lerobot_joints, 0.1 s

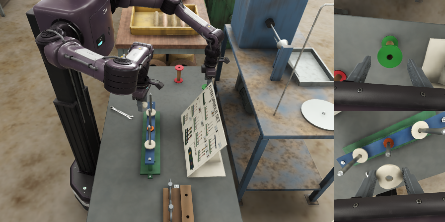R joints 95 23 -112 125 -71 -7 10, 313 -60 254, 0 0 -100, -1 -100 0, 49. L joints 72 39 -97 57 -68 -2 -54, 561 324 140, -1 0 -100, 29 -96 -1, 69. Torso joints 873. Base. Camera 642 -888 1124, -18 68 -72, 96 27 2
{"right_j1.pos": 95.3, "right_j2.pos": 23.4, "right_j3.pos": -111.6, "right_j4.pos": 124.8, "right_j5.pos": -71.1, "right_j6.pos": -6.9, "right_j7.pos": 10.0, "right_grip.pos": 45, "left_j1.pos": 72.5, "left_j2.pos": 38.6, "left_j3.pos": -97.1, "left_j4.pos": 57.5, "left_j5.pos": -67.6, "left_j6.pos": -2.3, "left_j7.pos": -53.9, "left_grip.pos": 63, "t1.pos": 872.8, "forward.pos": 0.0, "left.pos": 0.0, "turn_left.pos": 0.0}

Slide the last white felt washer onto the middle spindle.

{"right_j1.pos": 95.3, "right_j2.pos": 23.5, "right_j3.pos": -111.5, "right_j4.pos": 123.3, "right_j5.pos": -71.0, "right_j6.pos": -6.4, "right_j7.pos": 8.5, "right_grip.pos": 45, "left_j1.pos": 72.5, "left_j2.pos": 38.6, "left_j3.pos": -97.1, "left_j4.pos": 57.4, "left_j5.pos": -67.6, "left_j6.pos": -2.2, "left_j7.pos": -53.9, "left_grip.pos": 63, "t1.pos": 872.8, "forward.pos": 0.0, "left.pos": 0.0, "turn_left.pos": 0.0}
